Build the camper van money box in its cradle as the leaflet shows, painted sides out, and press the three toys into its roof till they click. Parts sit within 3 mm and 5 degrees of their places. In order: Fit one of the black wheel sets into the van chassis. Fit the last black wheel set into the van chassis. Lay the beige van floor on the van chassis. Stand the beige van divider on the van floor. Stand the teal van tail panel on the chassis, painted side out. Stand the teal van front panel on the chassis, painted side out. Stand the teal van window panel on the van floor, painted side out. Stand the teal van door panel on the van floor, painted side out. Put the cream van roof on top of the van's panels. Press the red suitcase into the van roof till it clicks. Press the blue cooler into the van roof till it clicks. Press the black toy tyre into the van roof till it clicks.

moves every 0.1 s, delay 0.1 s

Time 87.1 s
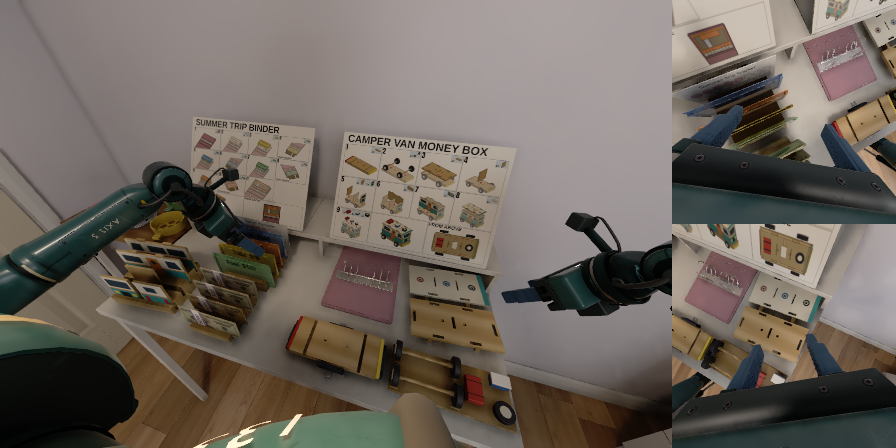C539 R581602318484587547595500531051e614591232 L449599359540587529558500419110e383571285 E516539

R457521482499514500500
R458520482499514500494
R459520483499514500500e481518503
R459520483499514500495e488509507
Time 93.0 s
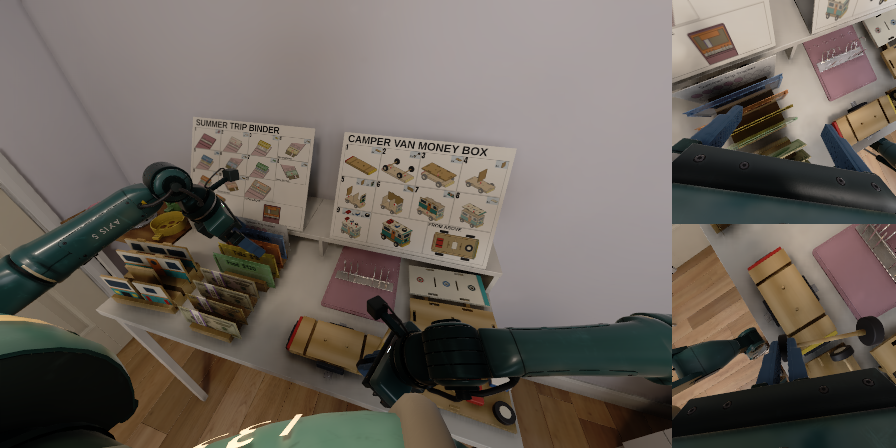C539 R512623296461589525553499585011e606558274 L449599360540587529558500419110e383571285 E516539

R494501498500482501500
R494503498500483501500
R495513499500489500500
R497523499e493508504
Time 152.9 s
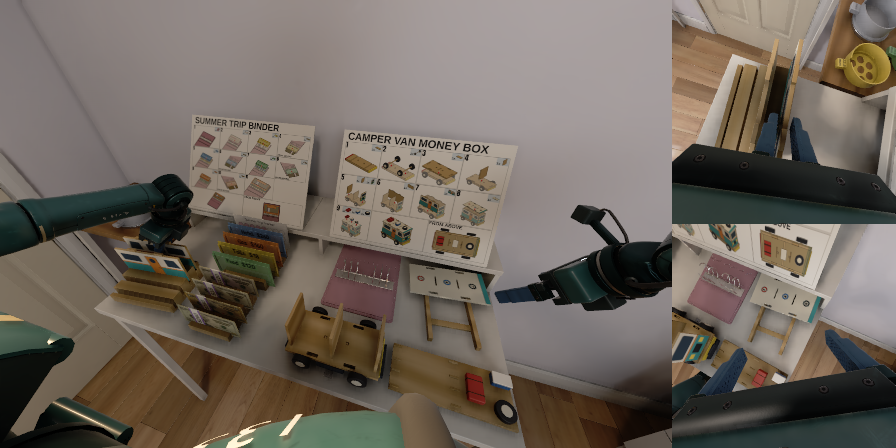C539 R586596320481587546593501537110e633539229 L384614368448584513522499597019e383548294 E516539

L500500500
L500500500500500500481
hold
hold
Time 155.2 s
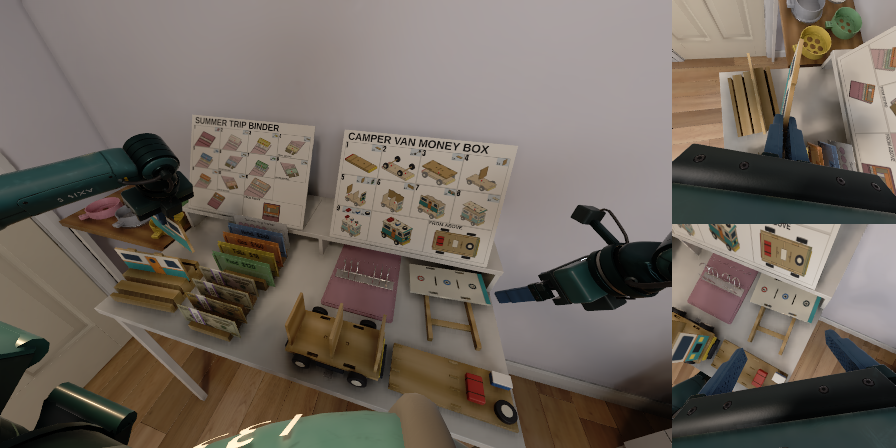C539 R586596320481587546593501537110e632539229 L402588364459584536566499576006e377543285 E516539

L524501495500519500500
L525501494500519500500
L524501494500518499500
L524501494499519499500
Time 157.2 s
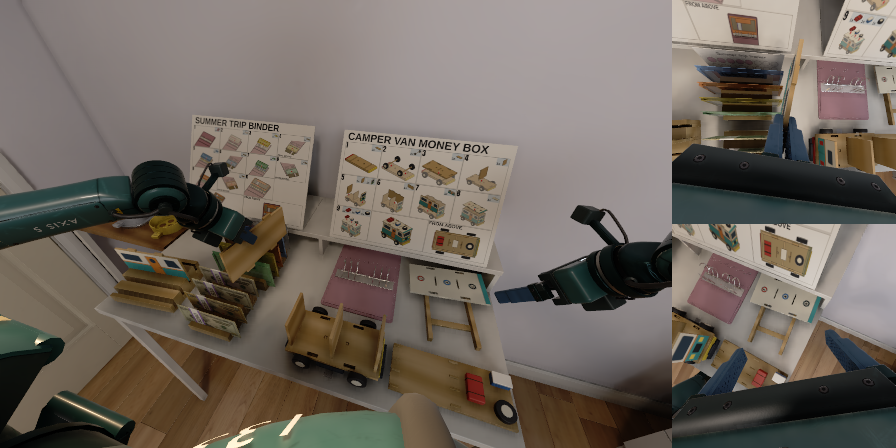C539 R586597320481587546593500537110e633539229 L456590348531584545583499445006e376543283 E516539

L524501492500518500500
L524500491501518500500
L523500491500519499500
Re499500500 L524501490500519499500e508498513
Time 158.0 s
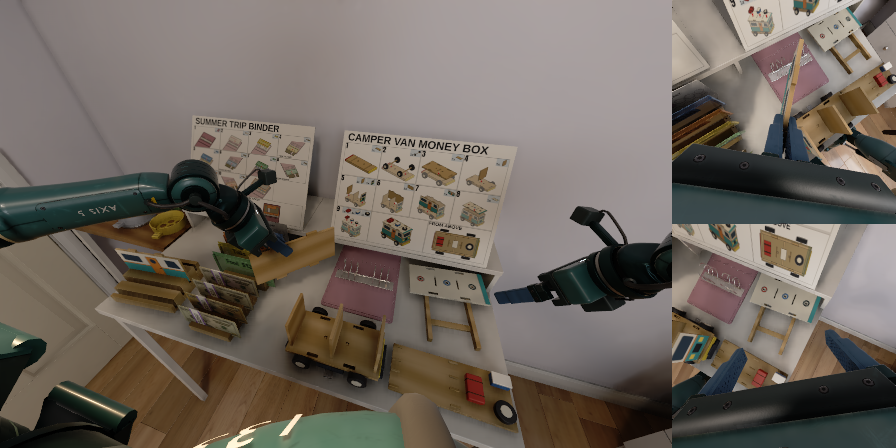C539 R586597320481587546593501537110e632539229 L477591340550584521539500408006e383544295 E516539

L522500490500518500500
L523500490500519500500
L523500490500519499500
L522501491500518499500e517498518
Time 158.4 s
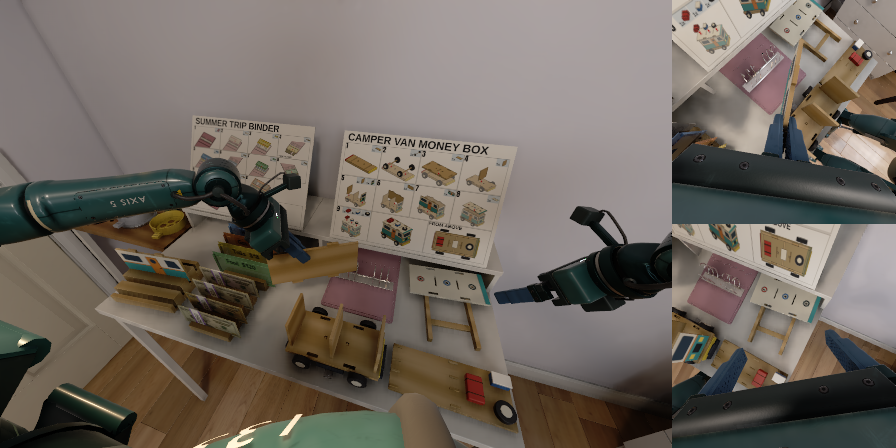C539 R586597320481587546593500537110e632539229 L487591336554584506511500401006e389545303 E516539

L522501490500518500500e518498518
L522500490500518500500
L520503491500518499500
L516509493500516499500
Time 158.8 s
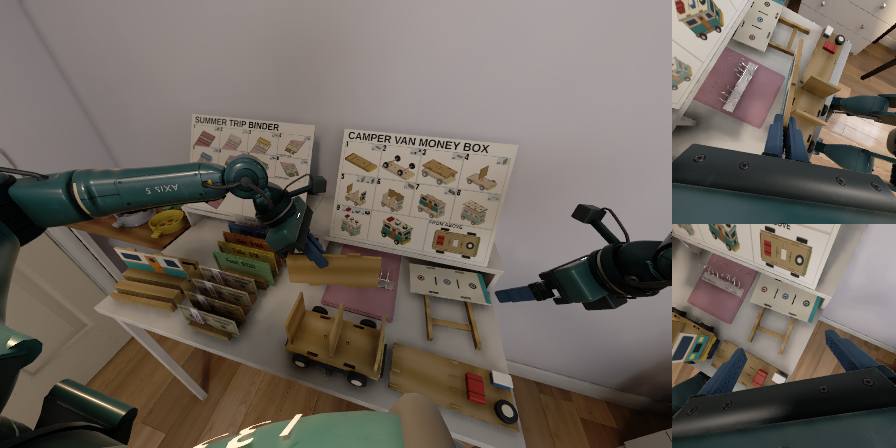C539 R586596320481587546593501537110e632539229 L497591331554584491483500401006e398544310 E516539

L510520495500509500500
L504530497
L501536499
L500536500
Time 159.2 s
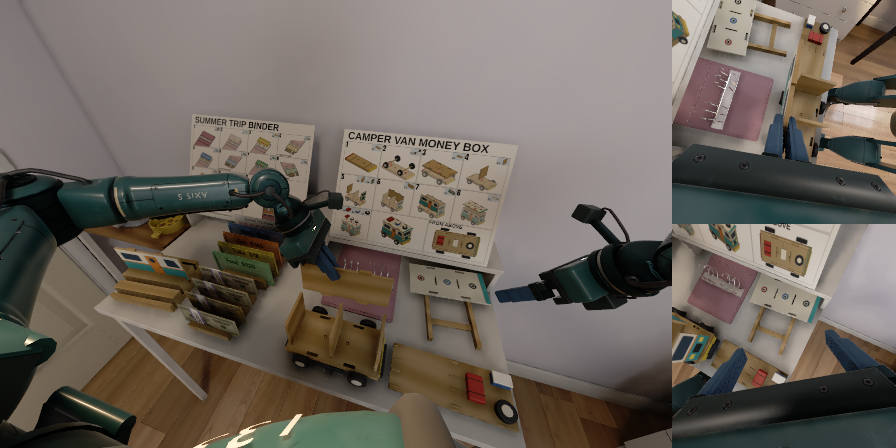C539 R586596320481587546593501537110e632539229 L501601330552584484472500404006e401550313 E516539

L499527500
L499516500
L500506500
hold
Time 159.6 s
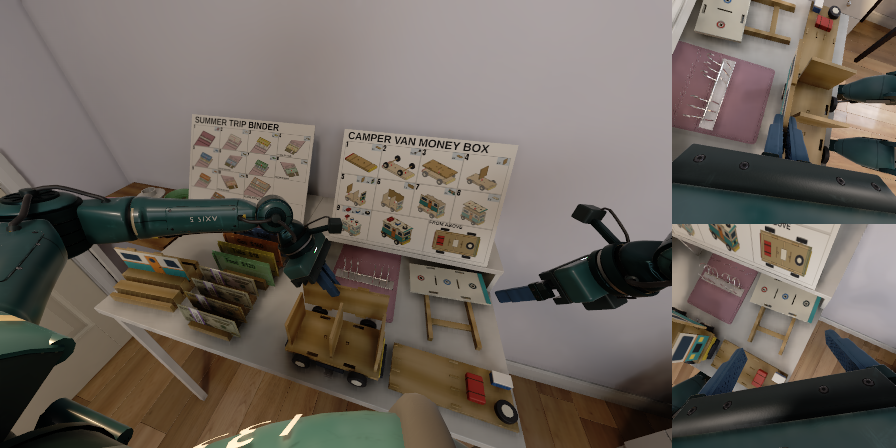C539 R586596320481587546593501537110e633539229 L501611330553584484472500404006e402553313 E516539

L500500500
hold
hold
L498501493501502500500
L496502488502503499500
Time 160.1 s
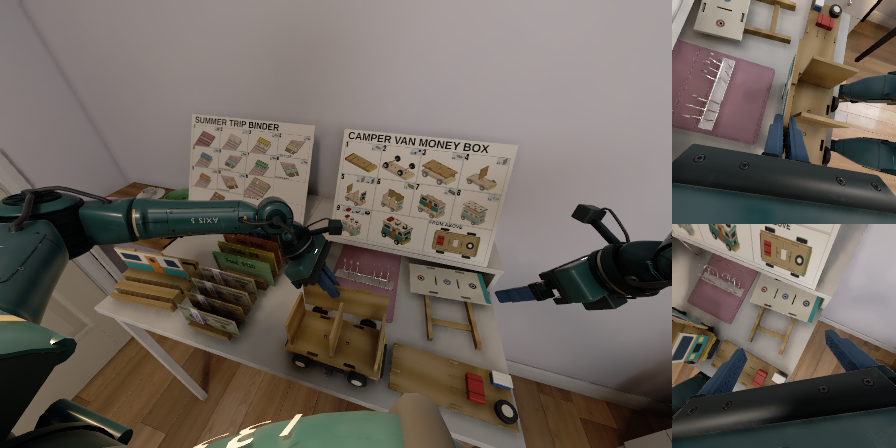C539 R586596320481587546593501537110e632539229 L500612328552584484470501405006e402553312 E516539

L497504490502503499500
L498506494
L499505498
hold
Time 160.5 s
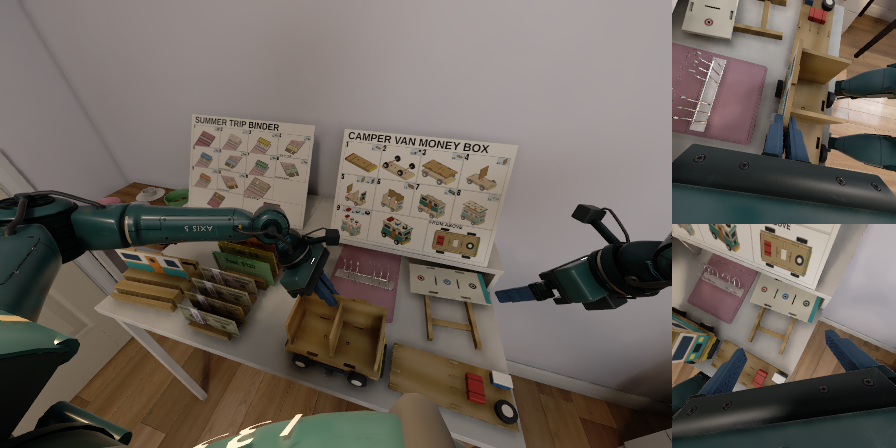C539 R586596320481587546593501537110e632539229 L500614325553584484469502405006e400554311 E516539

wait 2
L500501500
L500503500501500500500
L500505500
L500506500
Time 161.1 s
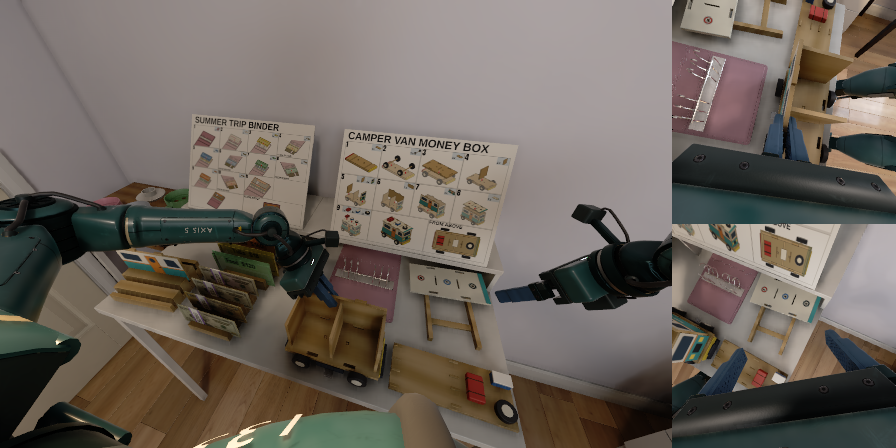C539 R586596320481587546593501537110e632539229 L500615326553584485468503405006e400554311 E516539

L500506500
L500505500
L500506500
L500500500
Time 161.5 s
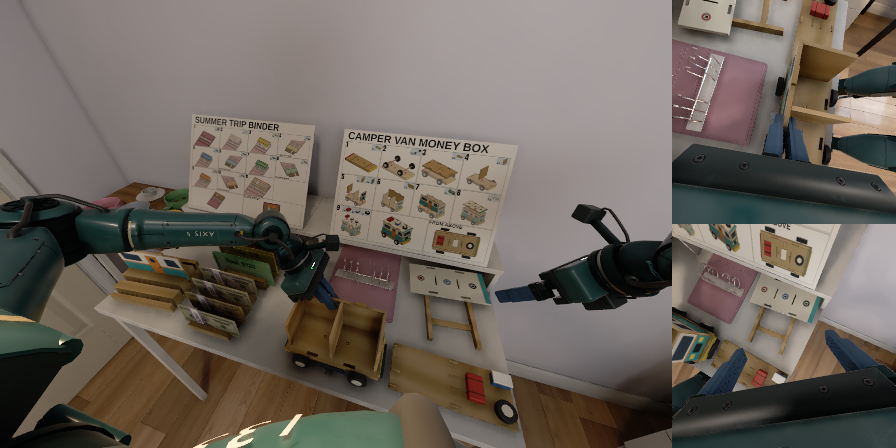C539 R586596320481587546593500537110e632539229 L500617326553584485469503405006e401555311 E516539

hold
hold
hold
hold
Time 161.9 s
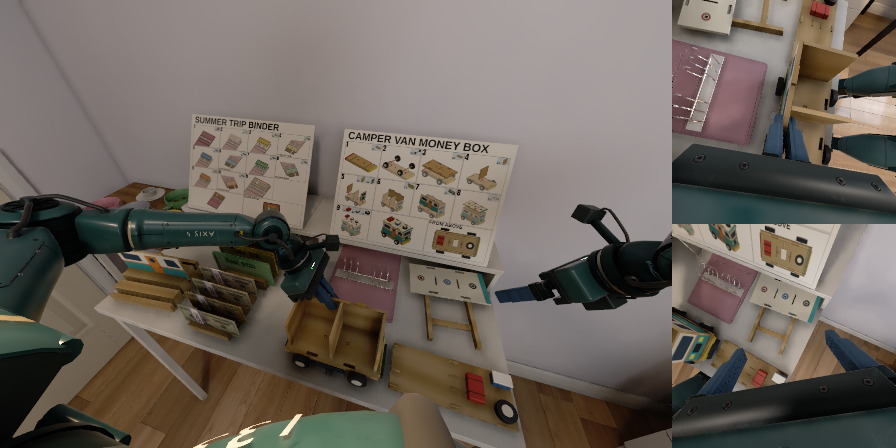C539 R586596320481587546593501537110e632539229 L500616326553584485469503405006e400555311 E516539

hold
L500500500500500500510
hold
hold
hold
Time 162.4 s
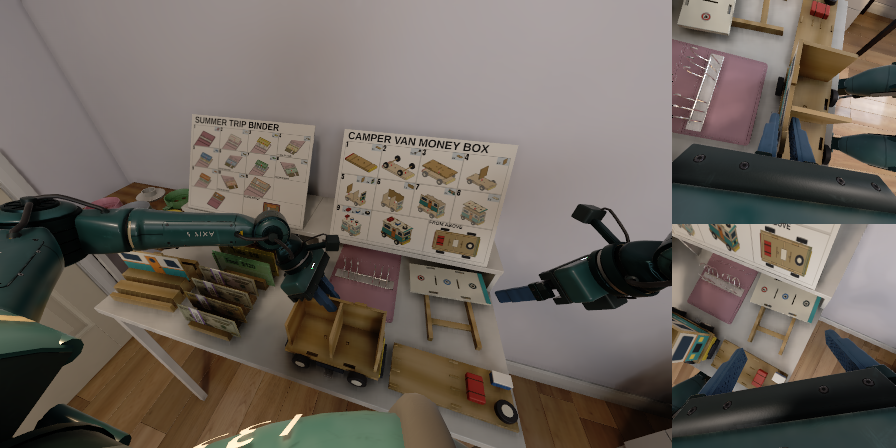C539 R586596320481587546593501537110e632539229 L500617326553584485469503405016e400555311 E516539

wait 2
L493486503
L485472505
L478470506500499501500
L471476507500499503500
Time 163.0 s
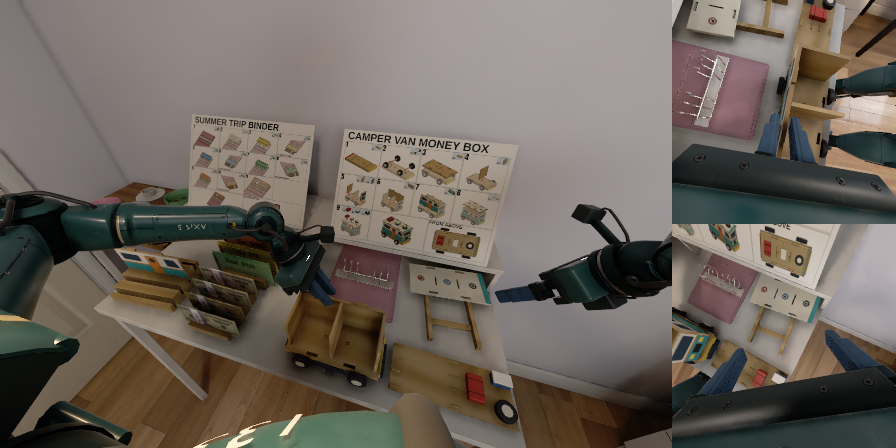C539 R586596320481587546593501537110e633539229 L495609327552584486469503405016e395551308 E516539

L460486511501499505500
L452496514501499506500
L447500515501499507500
L446501515501499508500
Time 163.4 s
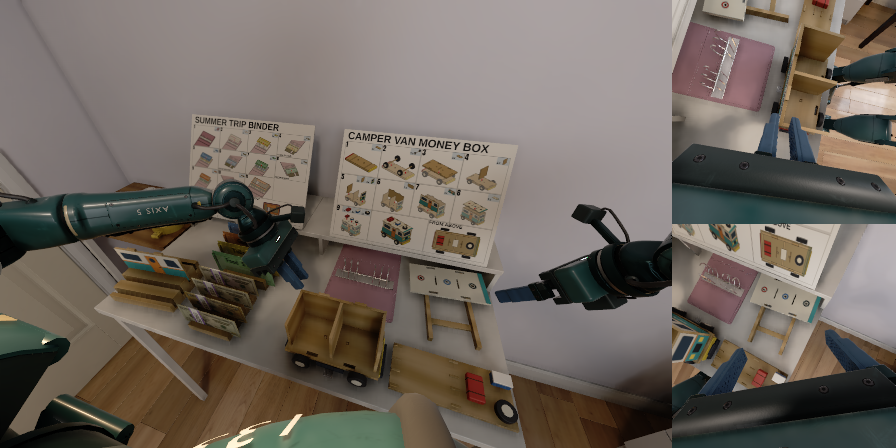C539 R586596320481587546593501537110e633539229 L477604332546588488471502404016e386547299 E516539

L447500515502498508500
L446500516502498507500
L447501515502499507500
L447501515501498508500
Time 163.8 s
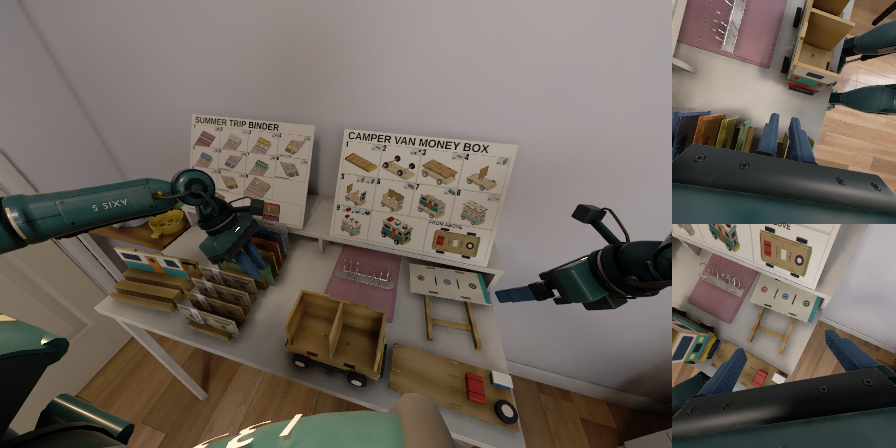C539 R586596320481587546593501537110e632539229 L453604339537593492473502404016e379545289 E516539

L447500516501498508500
L446500516502499507503
L446501515502499507500
L446500515501498508500
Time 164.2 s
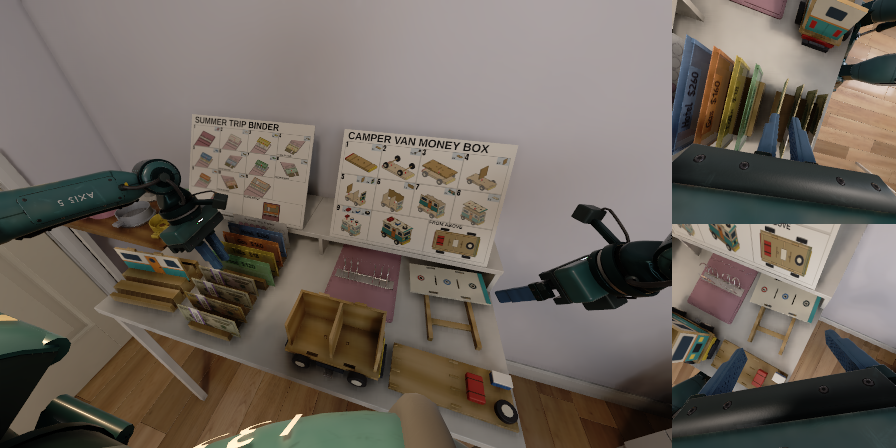C539 R586596320481587546593501537110e632539229 L429604346526596495475502403019e376544284 E516539

L446500515501498508500
L447500515502498508500
L446500515502498508500
L447500515501499508500
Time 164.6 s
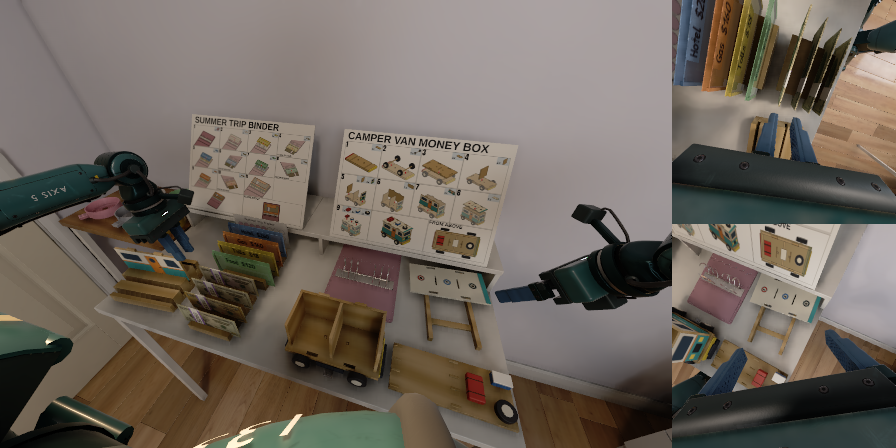C539 R586596320481587546593501537110e633539229 L406604353515599497478501402019e375544282 E516539

L446500515501499508500e502497505
L449500515502498507500
L453502514502498507500
L461507511501499506500
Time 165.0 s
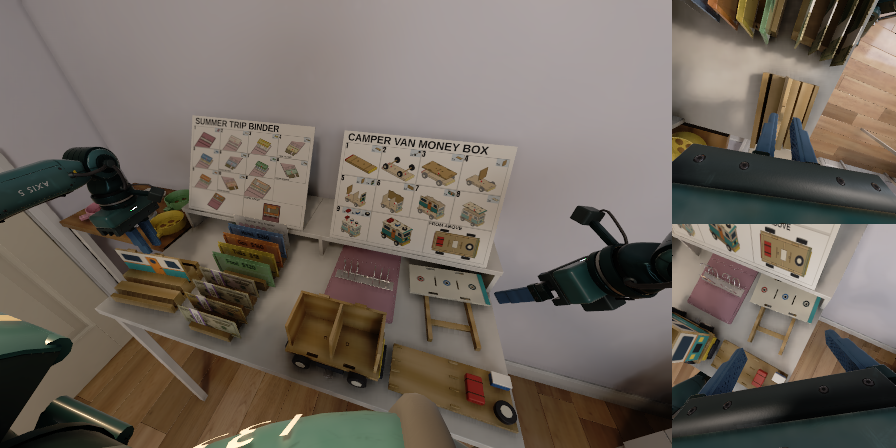C539 R586597320481587546593500537110e633539229 L382605359505600499481500402019e377545285 E516539

L477508507501500504500
L493507503
L499504501
hold
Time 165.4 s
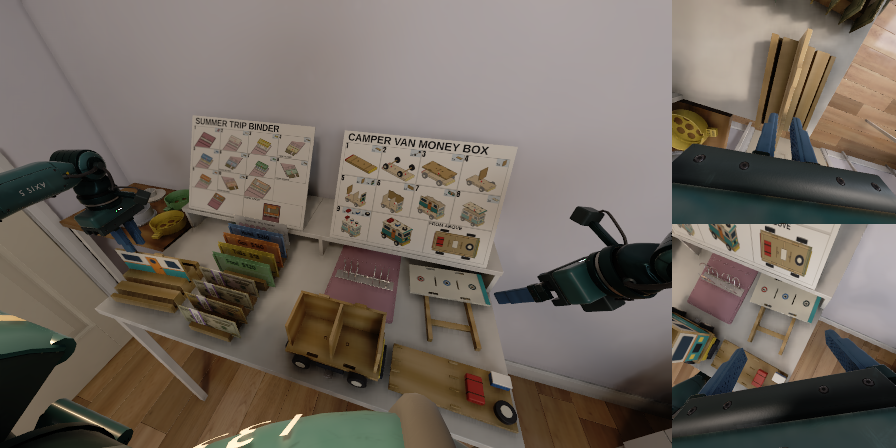C539 R586597320481587546593501537110e633539229 L374608362501600500481500402019e378545287 E516539

hold
hold
hold
L500511500501502501500
L500522499501503501500
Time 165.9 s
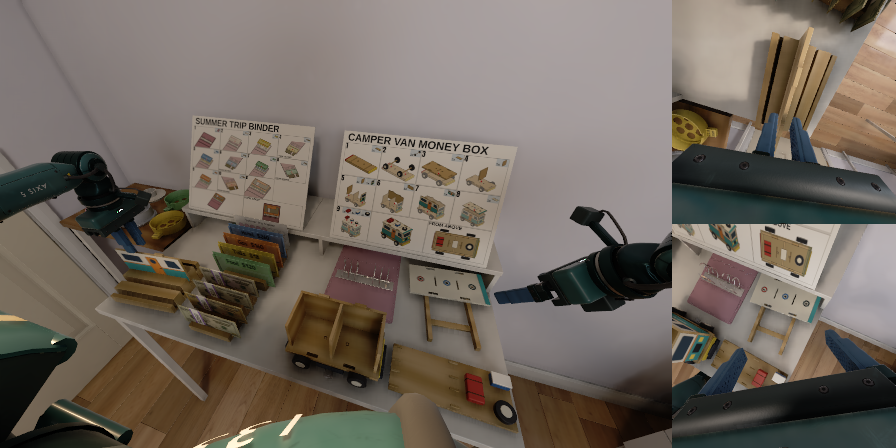C539 R586597320481587546593501537110e632539229 L374612362499600501479501402019e378546287 E516539

L500523499
L501518500
L501510500
hold
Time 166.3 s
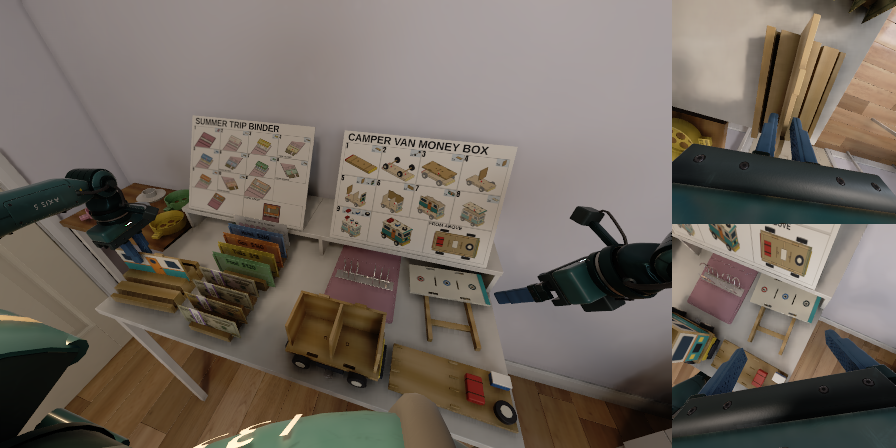C539 R586597320481587546593501537110e632539229 L374618362500600501478501402019e378547287 E516539

hold
L500500500500501500482
hold
hold
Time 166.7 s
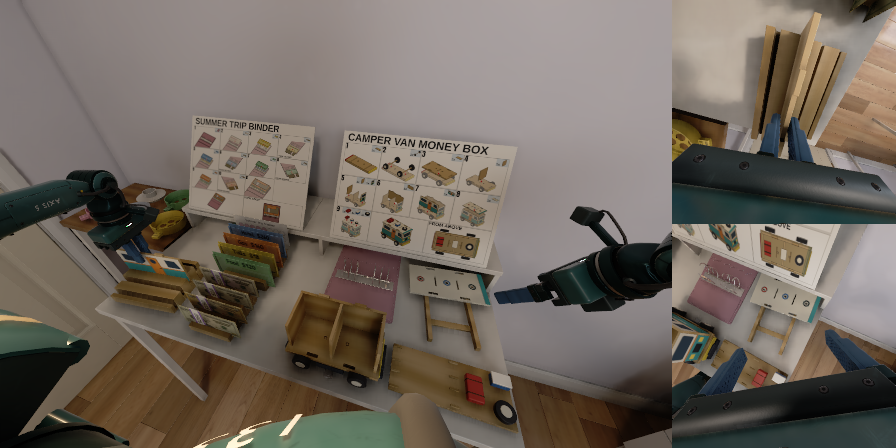C539 R586597320481587546593501537110e632539229 L374618362500600501477501403006e378547287 E516539

hold
hold
hold
L500483500
L500466500
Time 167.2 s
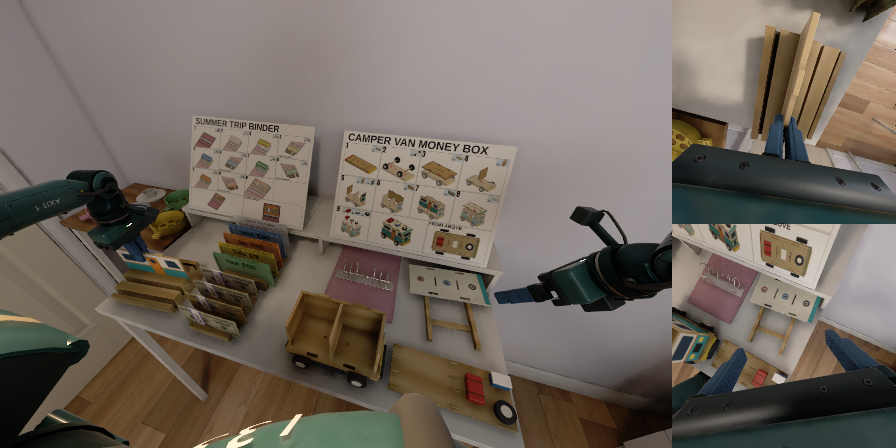C539 R586597320481587546593501537110e633539229 L374615361499600501477501403005e378547287 E516539

L500456500
L503456500
L512465495
L523476489
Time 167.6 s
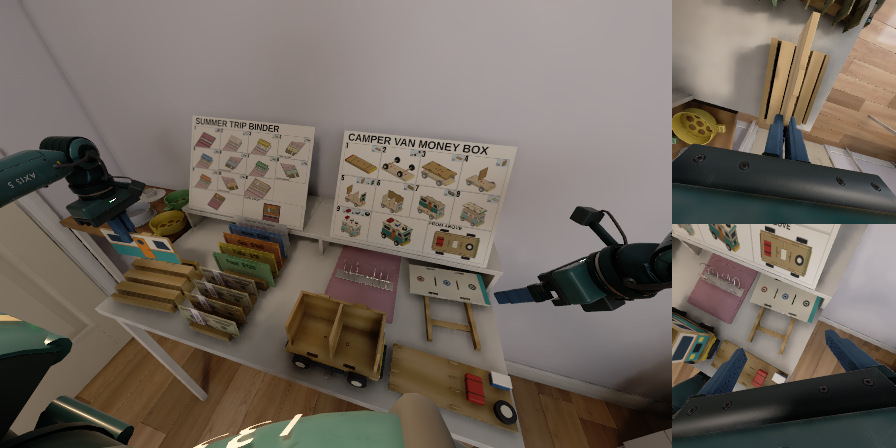C539 R586597320481587546593501537110e632539229 L376597361499600501478501403005e377544284 E516539

L535488482
L544496478
L547500476499501499500
L548500476
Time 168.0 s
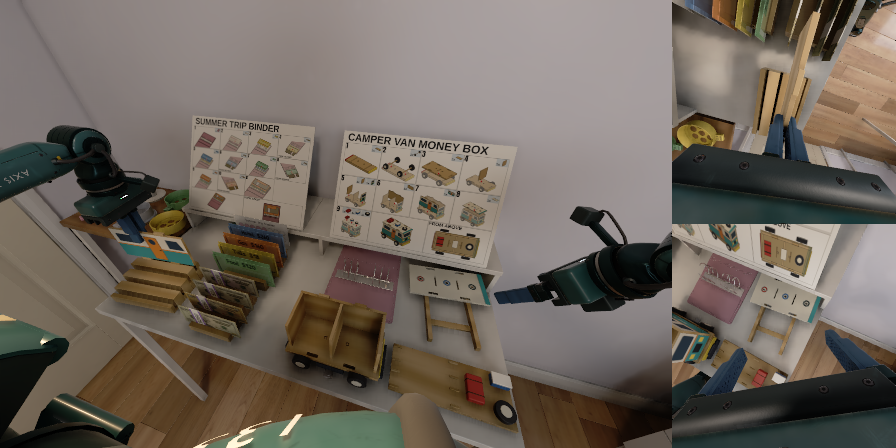C539 R586597320481587546593501537110e632539229 L394594352499600501477501403005e374543278 E516539

L548499477
L548499477499501499500
L548500476
L548500476
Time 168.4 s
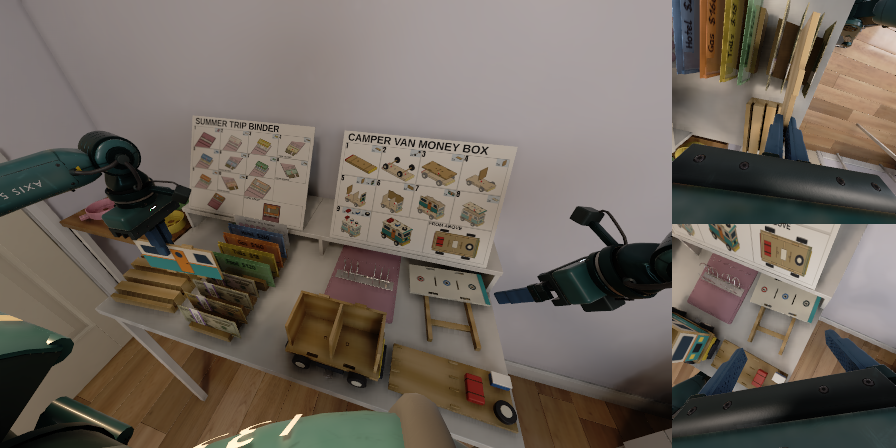C539 R586597320481587546593501537110e633539229 L417594340499600501476501403005e373542277 E516539

L548499476
L548499477499501500500
L548500477
L547499476e511501523
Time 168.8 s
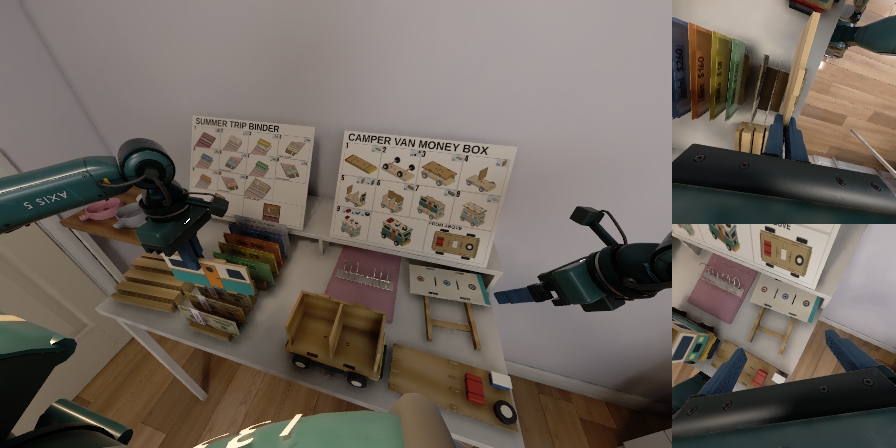C539 R586597320481587546593500537110e632539229 L436593331499600501475500403005e376544284 E516539

L547499476500501499500e514499526
L547499477
L547499477499501500500
L548499476
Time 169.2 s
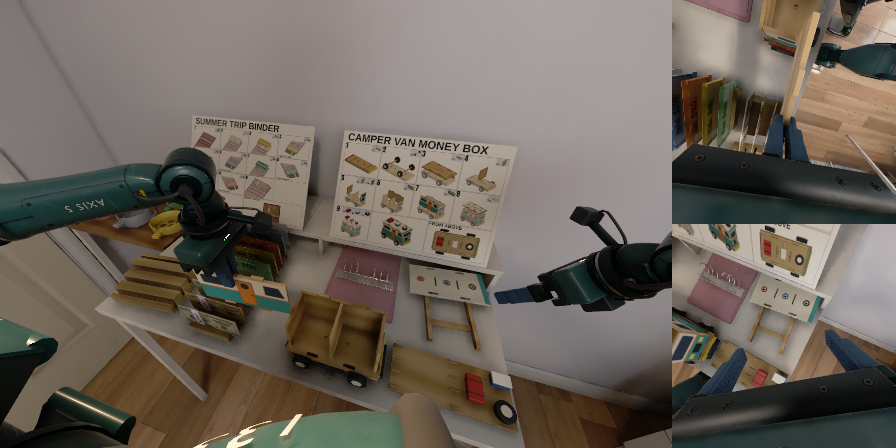C539 R586596320481587546593500537110e633539229 L459593319499600500474500404005e385545297 E516539

L547499477
L546499477500501500500e539501536
L547499476e544500535
L546499477e549501532
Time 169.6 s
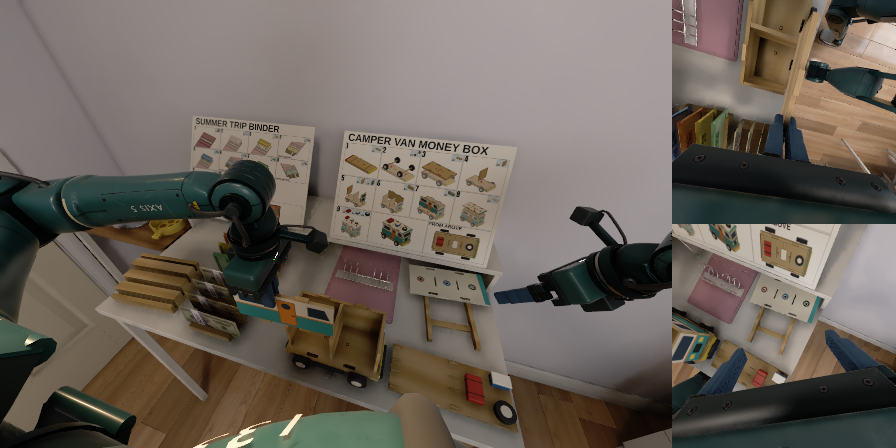C539 R586597320481587546593500537110e632539229 L477594309499600500473500404005e402546314 E516539

L543503479e549503526
L536508482500501500500e544506519
L522519489e525509510
L508532495
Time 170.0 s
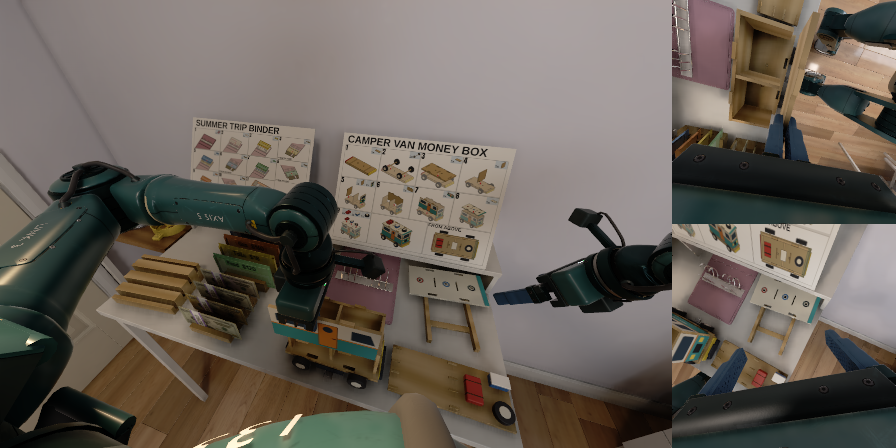C539 R586596320481587546593501537110e632538229 L492599302499600500472500404005e420548322 E516539

L501535500
L499534500
L499527500
L499515500
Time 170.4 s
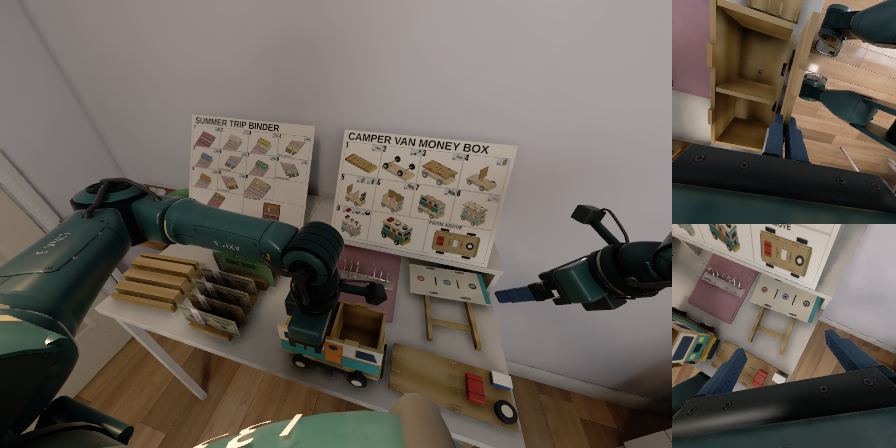C539 R586596320481587546593501537110e633539229 L492611302499600500472500404005e420555321 E516539

L500506500
L500502500
hold
hold
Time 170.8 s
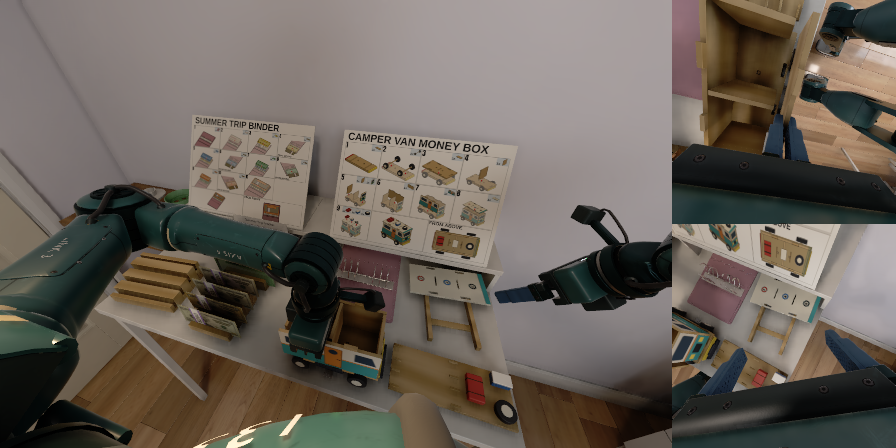C539 R586596320481587546593501537110e632539229 L492612302500600500472500404005e420556321 E516539

hold
L501501506501501500500
L502502511501503499500
L502505509
L501507505
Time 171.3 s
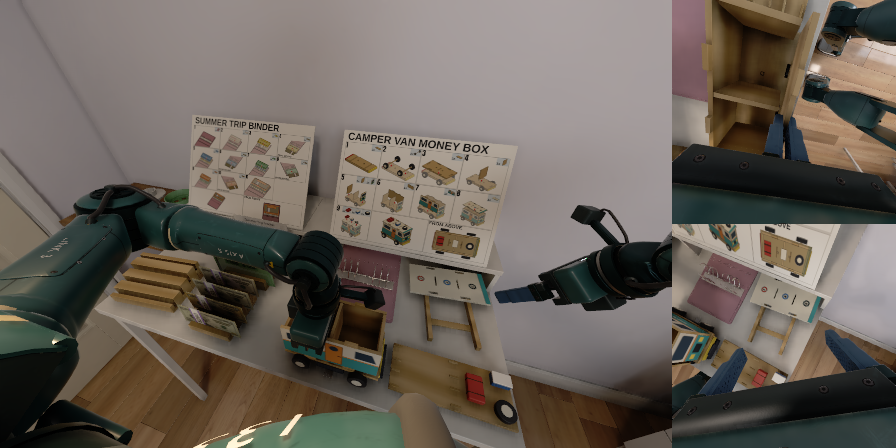C539 R586596320481587546593501537110e632539229 L493613304500600501470501405005e419556321 E516539

hold
L500501500
hold
hold
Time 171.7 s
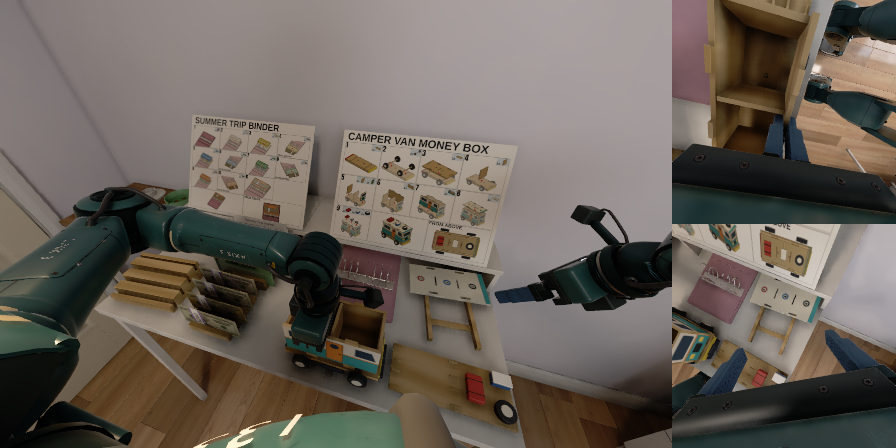C539 R586596320481587546593501537110e632539229 L493615305500600501469501405005e419557321 E516539

L500501500
L500503500500501500500
L500505500
L500506500
L500506500
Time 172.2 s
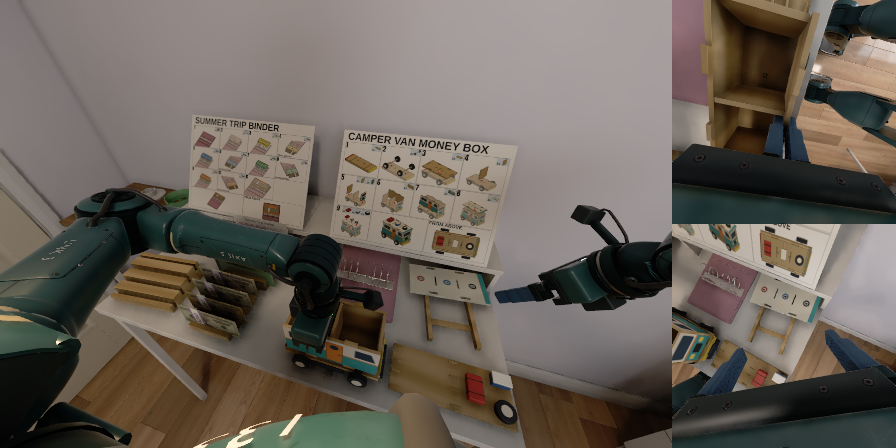C539 R586596320481587546593501537110e632539229 L493616305500600501469501405005e419558321 E516539

L500505500
L499505500
L500500500
hold
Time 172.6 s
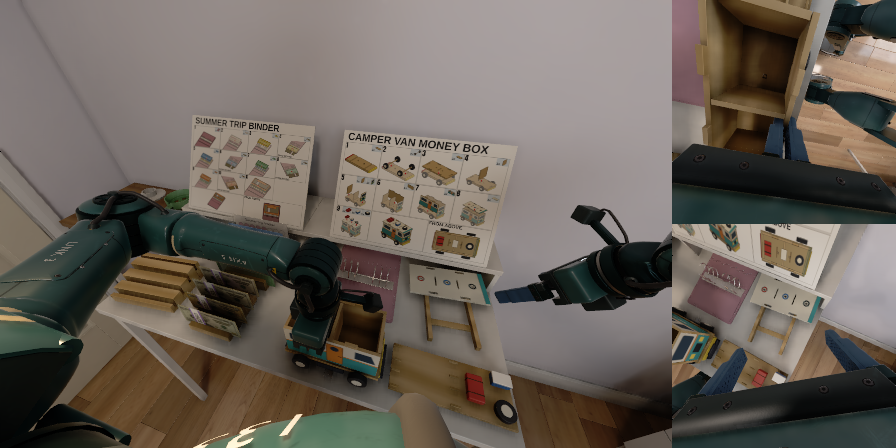C539 R586596320481587546593500537110e633539229 L493618305501600501469501405005e419558321 E516539

hold
hold
hold
hold
L500500500500500500511
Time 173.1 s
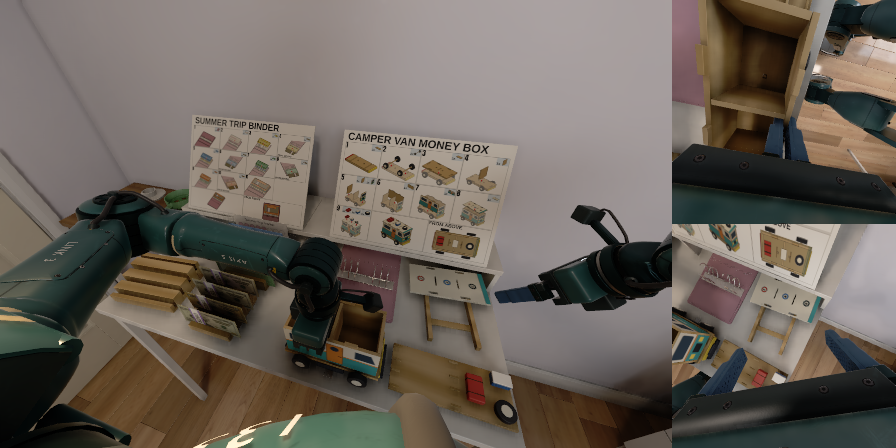C539 R586596320481587546593501537110e632539229 L493617305501600501469501405005e419558320 E516539

hold
hold
hold
hold
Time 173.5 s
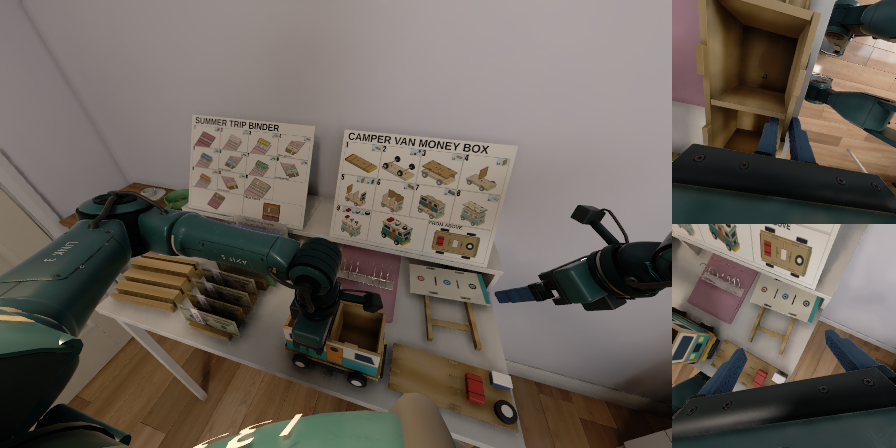C539 R586596320481587546593501537110e632539229 L493617305501600501469501405016e419558320 E516539

hold
hold
hold
hold
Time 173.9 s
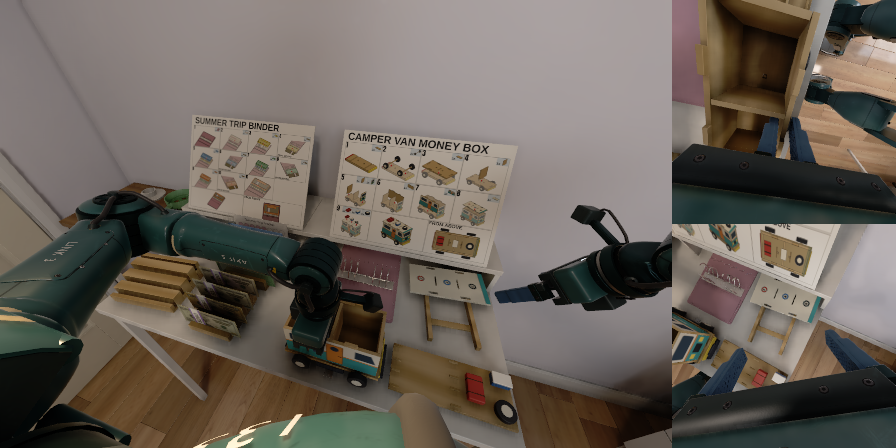C539 R586596320481587546593501537110e632539229 L493617305501600501469501405016e419558320 E516539

R496509504500493500500 L500484500
R493517508501485500500 L498469501500499500500
R491520510501482501500 L491472510500494497500
R491520510501482501500 L483482520500489494500
